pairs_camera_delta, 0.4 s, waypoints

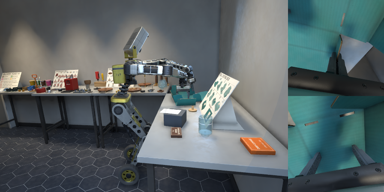R 355 25 1547, 6 97 23, -100 5 6, 87. L 481 -60 1673, 25 94 21, 5 -23 97, 3. Base. Camera 418, -6 -97 -23

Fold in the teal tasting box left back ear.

R: position x=+0 y=+14 z=+3 rotation rx=+0.0 ry=+0.1 rz=+0.5 grip=+1 | L: position x=-36 y=-10 z=+0 rotation rx=-0.1 ry=-0.2 rz=+1.1 grip=+2 | base forward=+0 left=+0 turn_left=+0.0
